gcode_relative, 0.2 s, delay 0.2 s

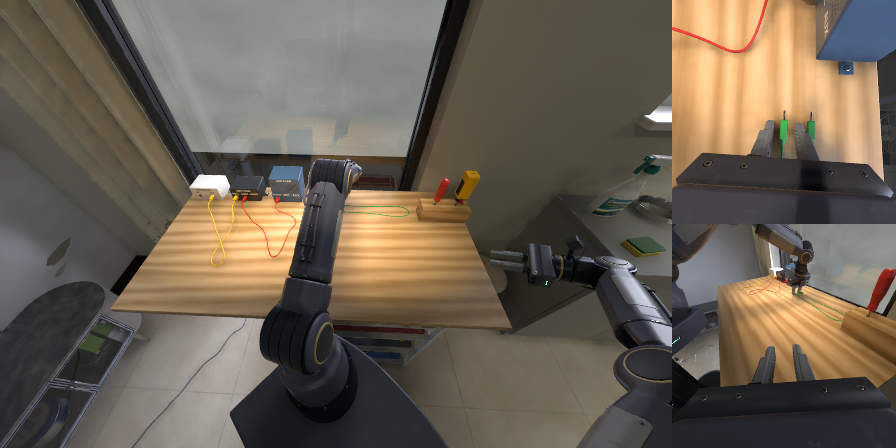R 610 2 150, -32 88 -34, 94 34 -1, 24. L 479 602 18, -29 33 -90, 76 65 0, 29. Base. Camera 28 59 703, 46 49 -75, 73 -69 0

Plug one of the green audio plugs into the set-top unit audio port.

T2 G91 G1 X0.0 Y0.0 Z0.0 A0.0 B0.0 C0.0 S0.0
